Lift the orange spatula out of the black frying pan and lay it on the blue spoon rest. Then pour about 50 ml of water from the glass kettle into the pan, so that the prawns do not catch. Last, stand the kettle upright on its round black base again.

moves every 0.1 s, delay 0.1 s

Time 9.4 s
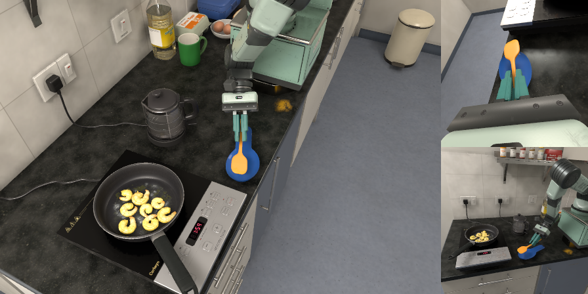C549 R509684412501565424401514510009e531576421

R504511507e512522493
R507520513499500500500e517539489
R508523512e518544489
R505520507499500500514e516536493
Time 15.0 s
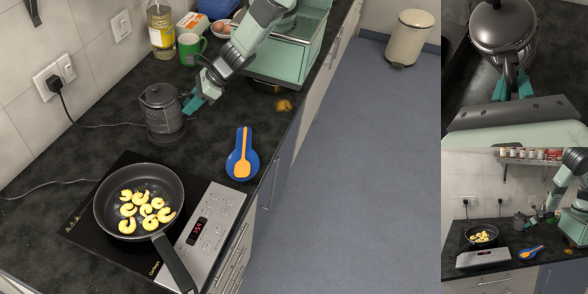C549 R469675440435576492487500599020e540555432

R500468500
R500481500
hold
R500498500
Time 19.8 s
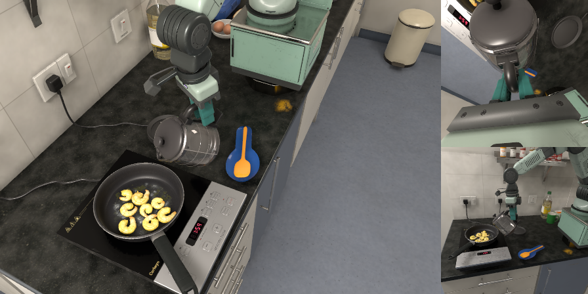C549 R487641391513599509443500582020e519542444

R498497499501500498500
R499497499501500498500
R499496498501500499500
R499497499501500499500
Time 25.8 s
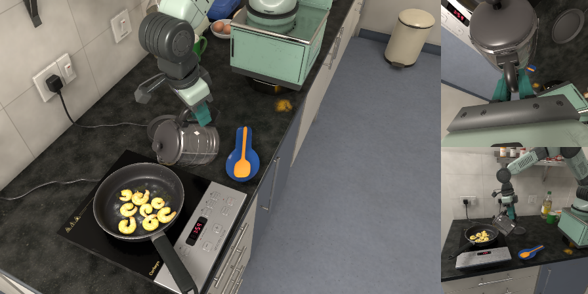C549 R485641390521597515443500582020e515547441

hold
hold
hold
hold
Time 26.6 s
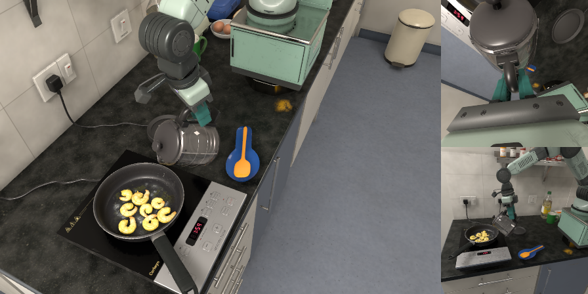C549 R485641390521597515443500582020e515547441

hold
hold
hold
hold
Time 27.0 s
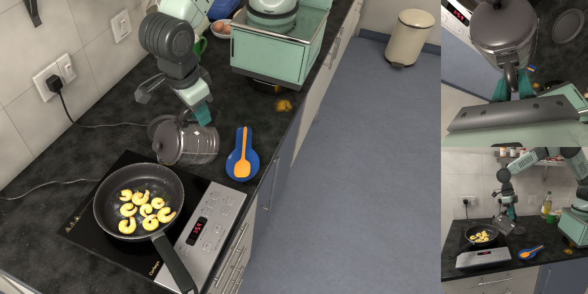C549 R485641390521597515443500582020e515547441

hold
R499497499
R499497499500500500500
R499497499500500499500
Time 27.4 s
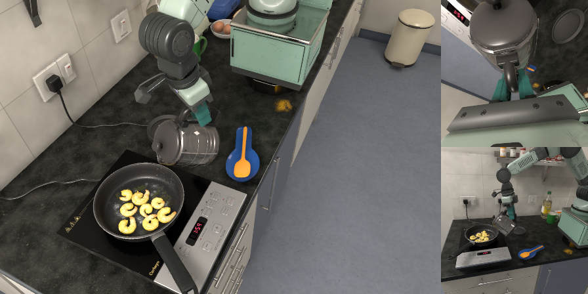C549 R485641390521597515443500582020e515547441

R499498499500500499500
hold
R499497499501500500500
R499497499501500499500
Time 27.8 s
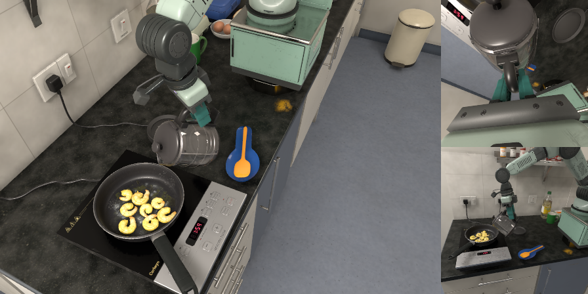C549 R485641390522596515443500582020e514548440

R498497499
hold
hold
hold
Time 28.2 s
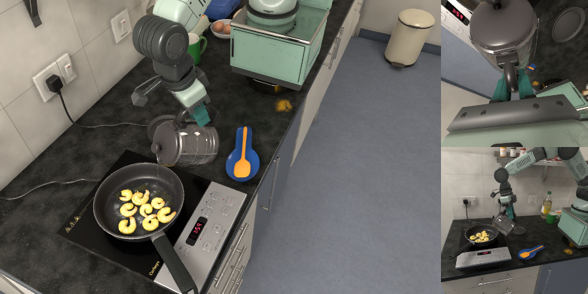C549 R484641390524596516443500582020e513548440

hold
hold
hold
hold
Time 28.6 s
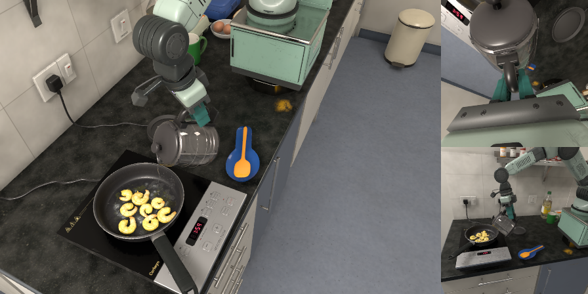C549 R485641390524596516443500582020e513548440

hold
hold
hold
hold
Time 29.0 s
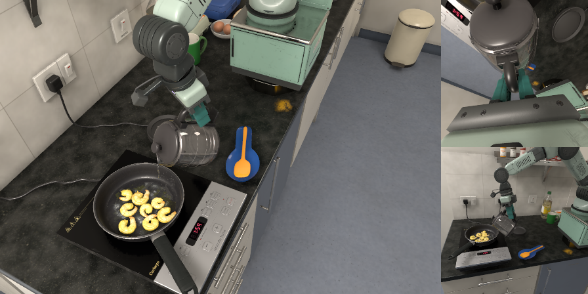C549 R485641390524596516443500582020e513548440

hold
hold
hold
hold
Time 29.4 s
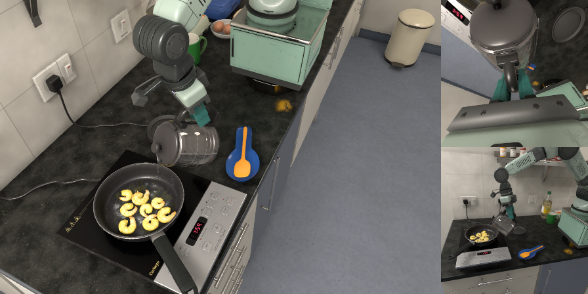C549 R485641390524596516443500582020e513548440

hold
hold
hold
hold
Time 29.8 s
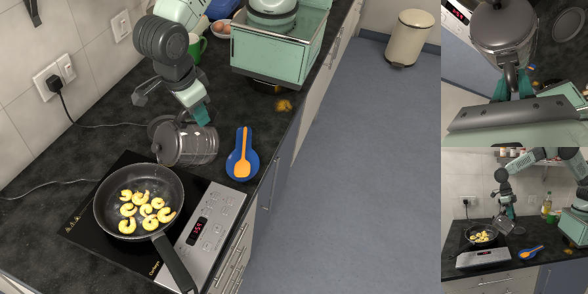C549 R485641390524596516443500582020e513548440

hold
hold
hold
hold
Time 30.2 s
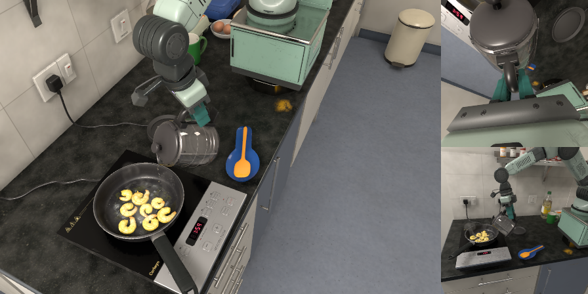C549 R485641390524596516443500582020e513548440

hold
hold
hold
hold
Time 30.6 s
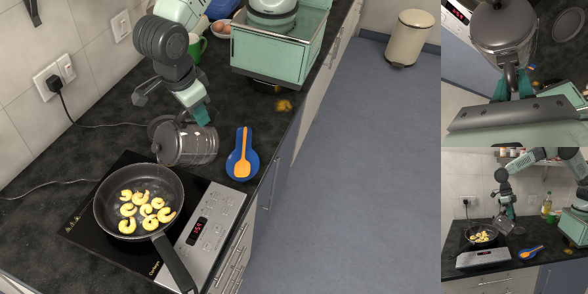C549 R485641390524596516443500582020e513548440

hold
hold
hold
hold
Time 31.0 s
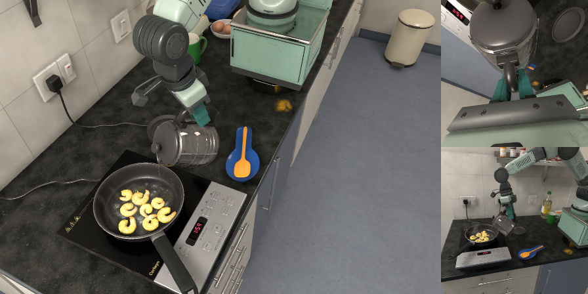C549 R485641390524596516443500582020e513548440

hold
hold
hold
hold
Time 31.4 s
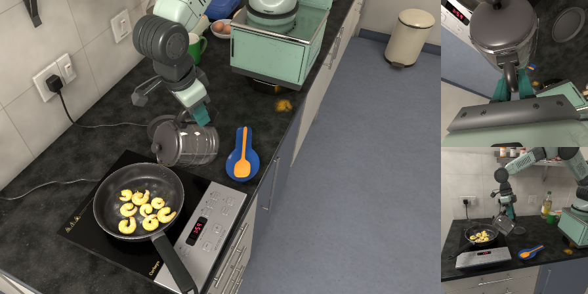C549 R485641390524596516443500582020e513548440

hold
hold
hold
hold
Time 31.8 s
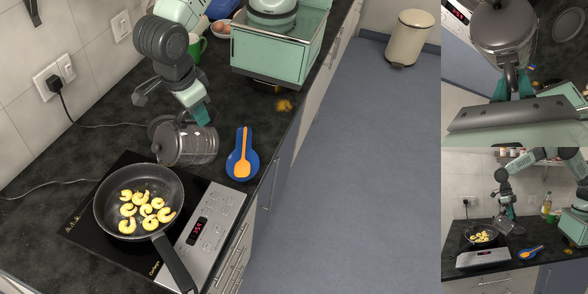C549 R485641390524596516443500582020e513548440

hold
hold
hold
hold
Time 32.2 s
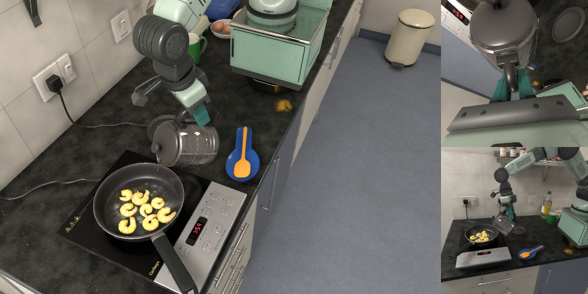C549 R485641390524596516443500582020e513548440

R500498500500500500500
hold
R499497499500500500500
R499497499500500500500
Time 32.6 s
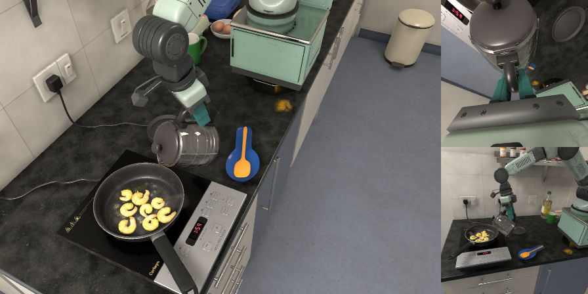C549 R485641390524596517443500582020e513549440

R499498499
R499498499500500500500
R499497499500500499500
R499497499
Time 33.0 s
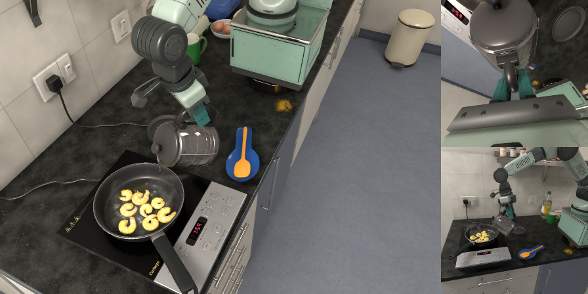C549 R484641389525595517443500582020e512550439

R499498500500500500500
R499498500500500500500
R499497499
R499497499500500500500
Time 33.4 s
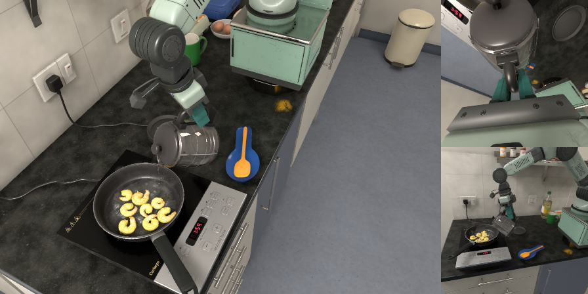C549 R484641389526595518443500582020e511550439

R499497499500500500500
R499498499501500499500
R499498499
hold
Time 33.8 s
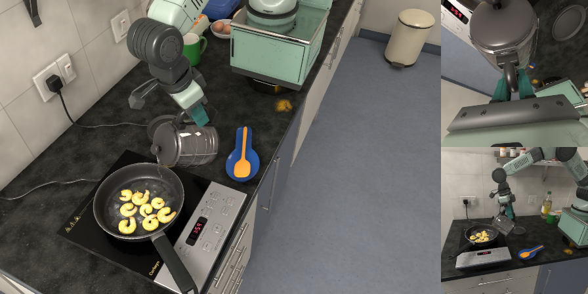C549 R484640389527594519443500582020e511551438

hold
R499498499
R499498499500500500500
hold
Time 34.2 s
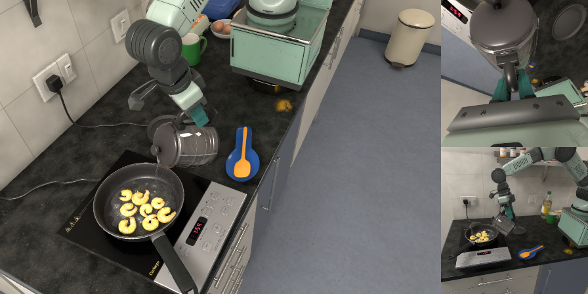C549 R484640389527594519443500582020e510551438

hold
hold
hold
hold
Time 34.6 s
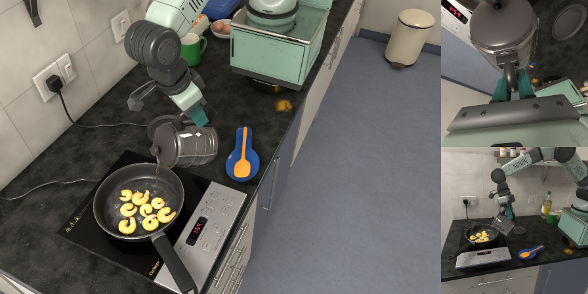C549 R484641389528594520443500582020e510552438

R499497500
R500497500499500501500
R502499502496500505500
R506502503493500511500
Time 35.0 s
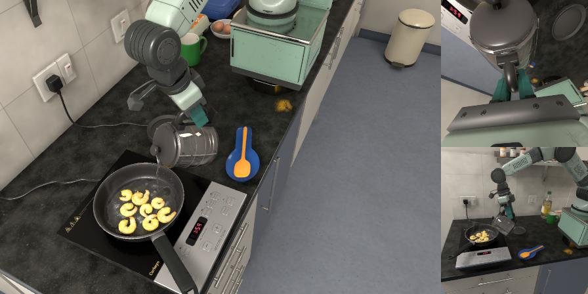C549 R484641389527595518443500582020e512550439

R507502505491500514500e520473518
R507501505490500515500
R506500505489500515500
R506500504489500515500
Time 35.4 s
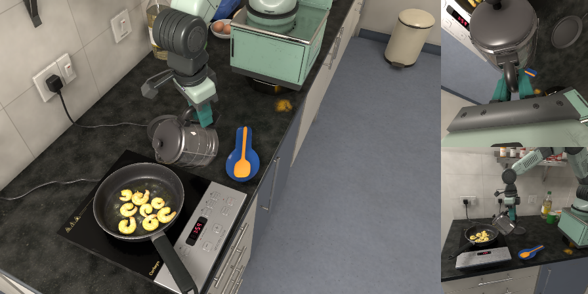C549 R487643391507600505443500582020e521539447

R504499503489500516500
R503499502489500516500
R500499505490501516500
R498501510490502516500
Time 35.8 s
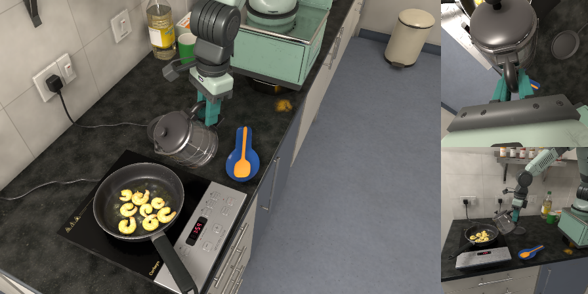C549 R488643392488599492443500582020e528534451

R495504518491504515500
R492507526491507515500
R489510535492510515500
R486513540493511513500
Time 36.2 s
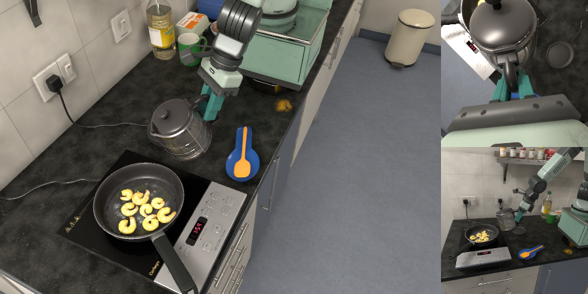C549 R486646401463590479450499587020e545533454

R483516545494513512500
R482518547495514512500
R481522548496514512500
R481526545497513511500e513535468
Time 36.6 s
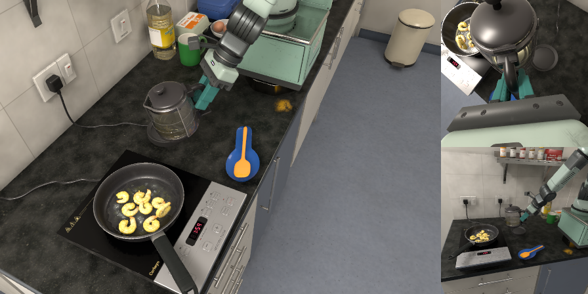C549 R480653417447583480465500594020e554538449

R482532540498512508500e499539465
R483537536498511507500
R487538529499509505500
R490536523500507504500
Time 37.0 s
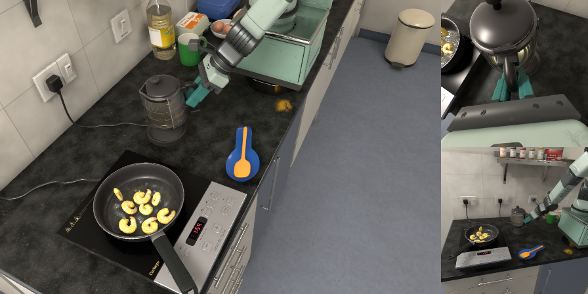C549 R472669435435575488483501598020e553559431

R494531512
R498525505
R500517501
R500512501
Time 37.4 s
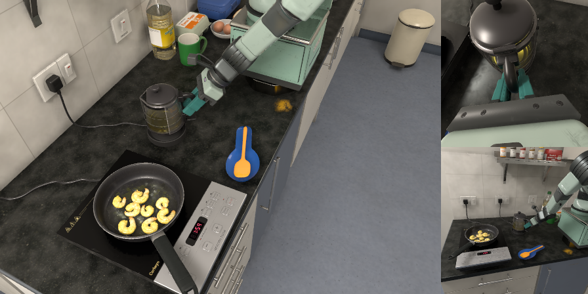C549 R470682440434575491487500599020e550572424

R500505500
hold
hold
hold
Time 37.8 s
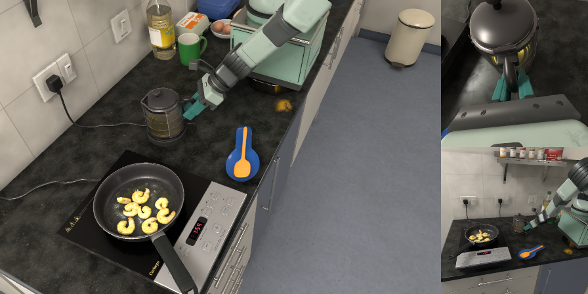C549 R469684440433574491487500599020e551574423

hold
hold
hold
R501498500
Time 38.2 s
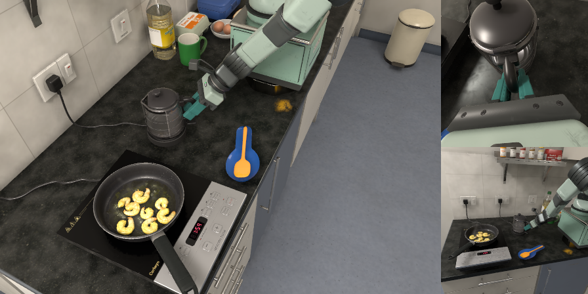C549 R469684440433573491487500599020e551574423

hold
hold
hold
R501498500500500500500
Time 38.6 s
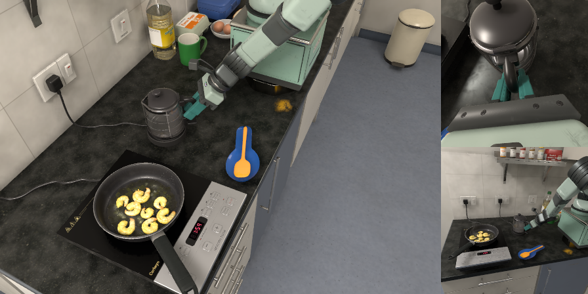C549 R470684440434574491487500599020e550574424

hold
hold
R500499500
R499500500500500501526
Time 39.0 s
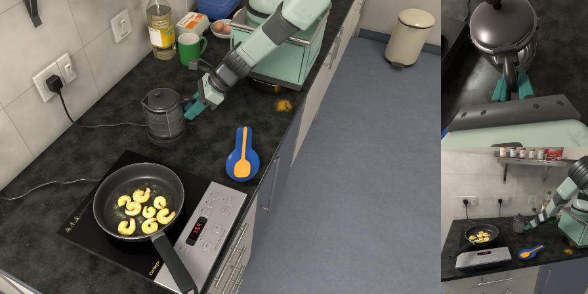C549 R470684440434575491487500599020e550573424

hold
R499500500500500500500
hold
hold
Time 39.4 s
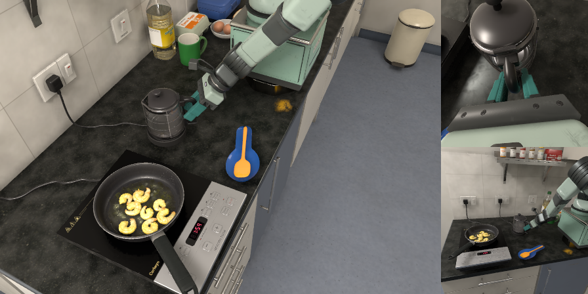C549 R470684440434574491487500599045e550573424

hold
R501500500
R508492501500500501500
R516481502500501500510
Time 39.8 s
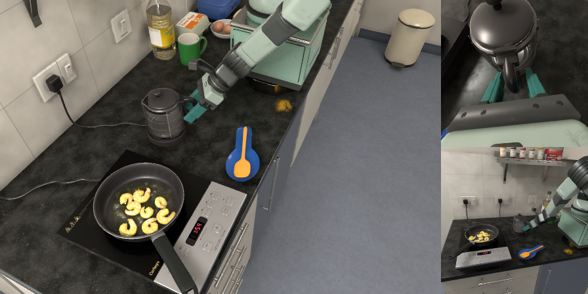C549 R470684440434574492487500599046e552573424

R522469503503502496500
R524461505506504490518
R522459504506503486500
R517462503504502483507
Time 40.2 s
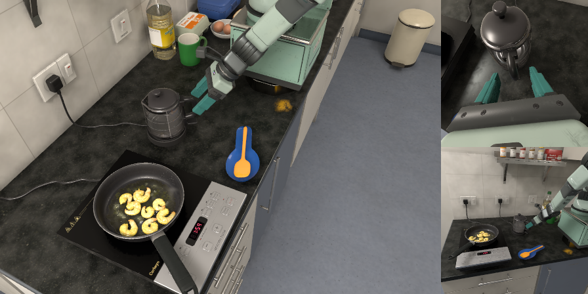C549 R479670442440580498491496599068e556550438

R511468502502500485500
R508473501500499488500
R504485500499499493500
R501494500
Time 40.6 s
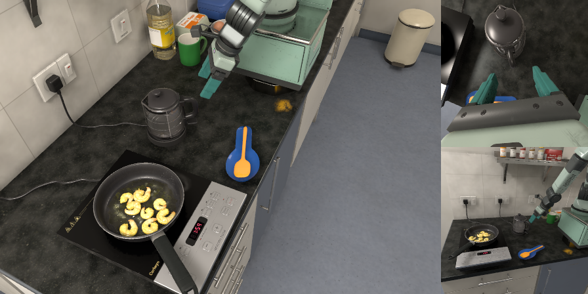C549 R484658442457590499489496599075e547533454

hold
hold
hold
hold
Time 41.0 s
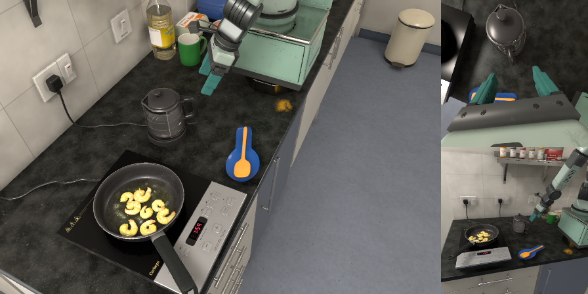C549 R484657442458591499489497599075e547532455

hold
hold
hold
hold
